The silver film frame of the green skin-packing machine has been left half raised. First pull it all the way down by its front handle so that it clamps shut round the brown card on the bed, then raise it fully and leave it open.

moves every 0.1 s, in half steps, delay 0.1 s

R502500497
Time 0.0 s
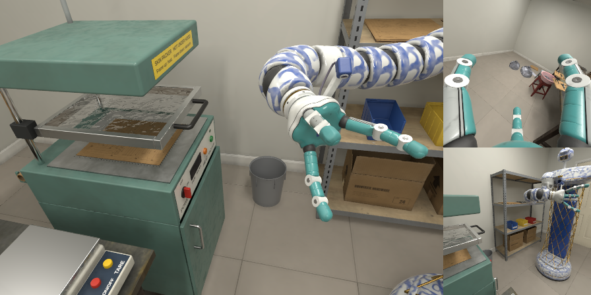C535 R541560320524507403404515478142t500418647i571541647m429541647e581566421

R501502498
R501512498e497514500
R501528498e497528500
R501544498e499544502
R501560498e500558500
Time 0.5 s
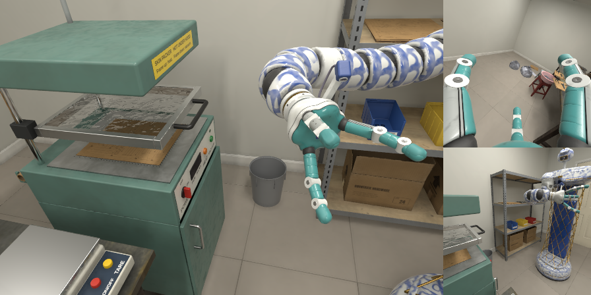C535 R541562320524507403404515478142t500418647i571541647m429541647e581570421

R503564500e500562500
R504556498e500556500
R504550498e497552500
R502550497e497552500
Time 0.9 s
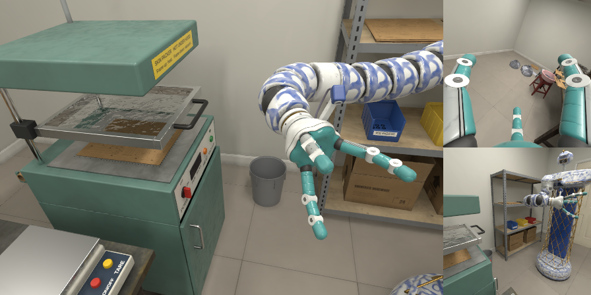C535 R541572320524507403404515478142t500418647i571541647m429541647e581579421

R501556498e497558500
R501558498e497558500
R501556498e498558499
R502550497e498552499
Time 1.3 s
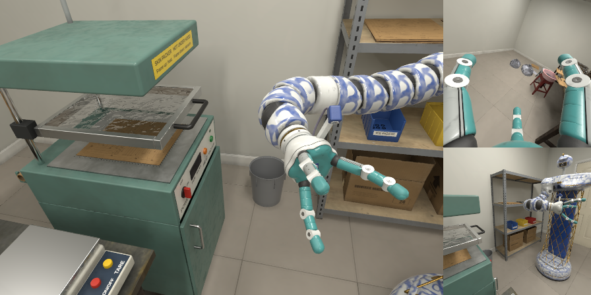C535 R541581320524507403404515478142t500418647i571541647m429541647e581588421

R502548497e498550499
R502546497e497548500
R503548500e499552502
R503546500e499550502
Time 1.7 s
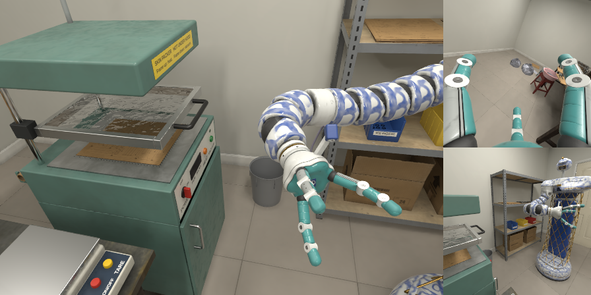C535 R541589320524507403404515478142t500418647i571541647m429541647e581596421

R501538498e496544502
R501524498
hold
hold
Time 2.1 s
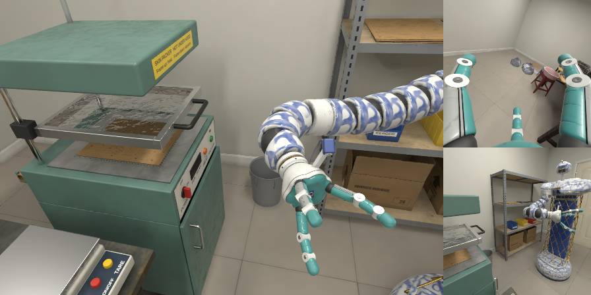C535 R541594320524507403404515478142t500418647i571541647m429541647e581601421

hold
R495502516505502504500t500504500i496498500m504498500
R490504537511506505500t500512500i490494500m510494500
R479504566518510509500i490494500m510494500
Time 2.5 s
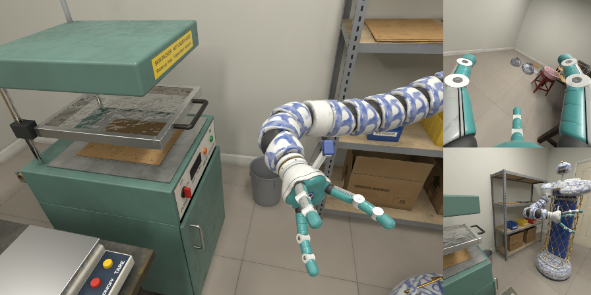C535 R541595321523508403403514478142t500420647i569540647m431540647e581600423

R473506587523514512500t500510499i491495499m509495499
R467506602527516515500t500507500i491495500m509495500
R464508613530516517500t500506500i490495500m510495500e515470571
R460508622533518516500t500505500i490494500m510494500e515470571
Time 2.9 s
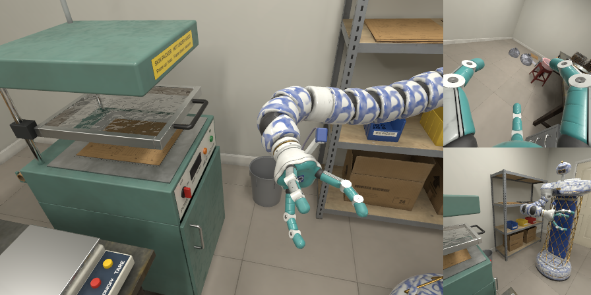C535 R536596335515521403401510487115t500433647i556532647m444532647e584594434

R459510626535518516500t500506500i490494500m510494500
R457512630535520516500t500507500i490494500m510494500
R456510631535520516500t500508500i490494500m510494500
R458510628534520518500t500508500i496498500m504498500
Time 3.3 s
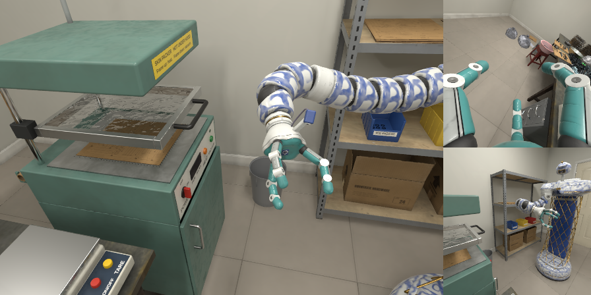C535 R529598355502539408400503499092t500441647i544526647m456526647e587589445

R460510625534518518500t500509500i496498500m504498500e518470553
R460510625534518518500t500509500e514482542
R459512626535518516500t500498500
R457512627535520516500t500505499i489493498m511493498
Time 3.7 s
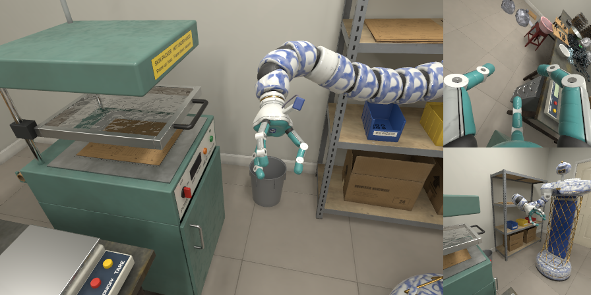C535 R522601376489555417401493509078t500452647i540523647m460523647e590584453

R457510630537520517500t500501500i499499500m501499500
R458510628537520517500t500512499i490494498m510494498e514484525
R458510628536520519500t500503501i505503501m495503501e513492519
R458510625536520519500t500501500e508504506
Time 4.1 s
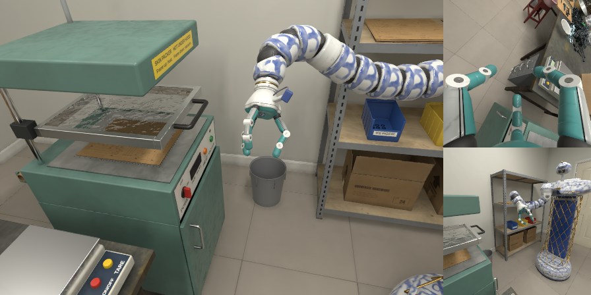C535 R515603397475568431403481517064t500456646i533519646m467519646e593581458

R457510627536520519500e506506502
R457512627536520519500i503502500m497502500
R455514628537522517500e505506496
R455512628537522517500e500508493
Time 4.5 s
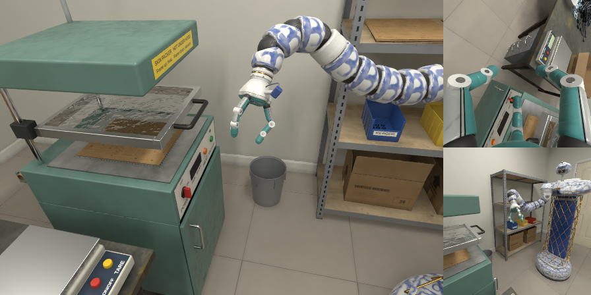C535 R508605418461576448408468522074t500455646i539522647m461522647e594582459

R457510627536522519500e496518485
R459512624536520519500e493524480
R458512625536520519500e495524484
R458512625536520519500
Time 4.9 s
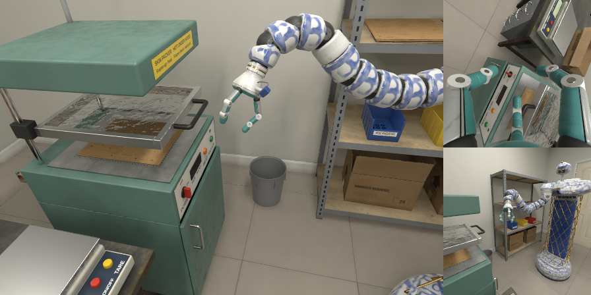C535 R501607439449580468414455525074t500455646i539523647m461523647e593584457

R455514628537522517500
R457514627537522517500
R455514626539522518500
R456512621537520520500
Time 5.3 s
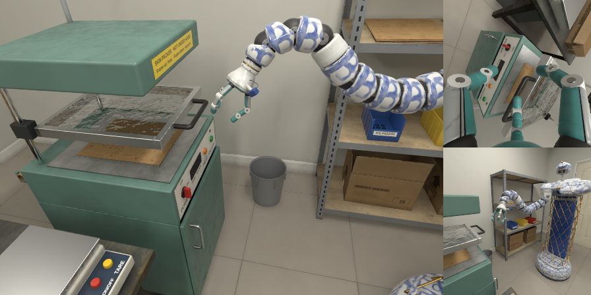C535 R494609461440579490421443524074t500455646i539523647m461523647e593587458

R459512614534518518500e488540493
R464508600530516517500
R470508582525514513500
R477504562521512513500
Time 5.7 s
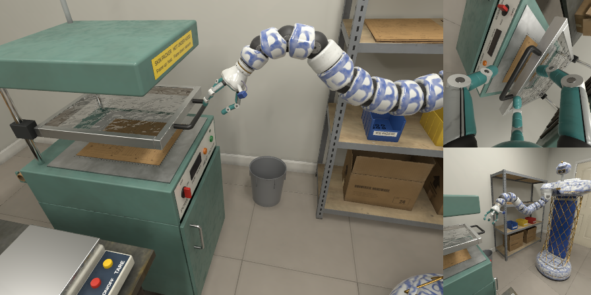C535 R488612480434574509428433521074t500455646i539523647m461523647e591591459

R484502545515508511500
R491500526510506507500
R495498511
hold
